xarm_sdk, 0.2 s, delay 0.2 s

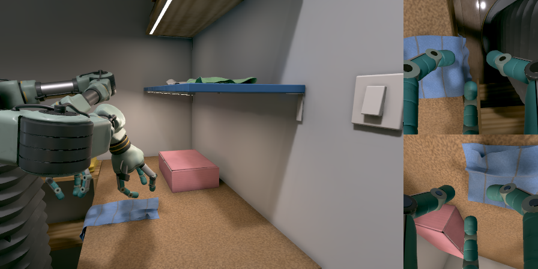R 518 -53 93, 39 24 -89, -74 66 -15, 44, tips 0 -30 147, 26 15 147, -26 15 147. L 320 -35 92, 1 -24 -97, -92 -38 8, 44, tips 0 30 147, 26 -15 147, -26 -15 147. Base. Camera 458 -804 385, 31 94 -17, 95 -31 1
right.set_servo_cartesian([518.1, -53.2, 93.1, -170.5, 25.8, -127.7])
right.set_gripper_position(261)
right.move_thumb(0.0, -29.8, 146.8)
right.move_index(26.0, 14.7, 146.9)
right.move_middle(-25.8, 15.0, 146.9)
left.set_servo_cartesian([320.3, -35.2, 92.1, 175.3, -13.2, -66.7])
left.set_gripper_position(261)
left.move_thumb(0.0, 29.9, 146.7)
left.move_index(26.1, -14.7, 147.0)
left.move_middle(-25.7, -14.8, 147.0)
base.move(0.0, 0.0, 0.0)

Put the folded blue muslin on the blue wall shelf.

right.set_servo_cartesian([517.4, -53.2, 97.6, -170.5, 25.6, -127.7])
right.set_gripper_position(263)
right.move_thumb(0.0, -30.0, 146.7)
right.move_index(26.2, 14.7, 146.9)
right.move_middle(-26.1, 14.9, 146.8)
left.set_servo_cartesian([320.5, -35.4, 96.0, 175.2, -13.3, -66.7])
left.set_gripper_position(263)
left.move_thumb(0.0, 30.0, 146.7)
left.move_index(26.3, -14.7, 146.9)
left.move_middle(-25.0, -14.4, 146.9)
base.move(0.1, 0.0, 0.0)
